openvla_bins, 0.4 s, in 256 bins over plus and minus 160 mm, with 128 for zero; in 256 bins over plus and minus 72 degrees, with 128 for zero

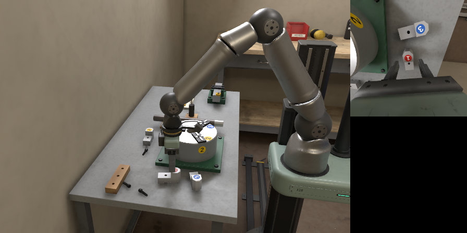R -9 162 1040, 0 90 44, -2 44 -90, 53. Base. Camera 677, 0 -90 -44

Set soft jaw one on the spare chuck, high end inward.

128 132 129 128 127 127 123 128 128 128
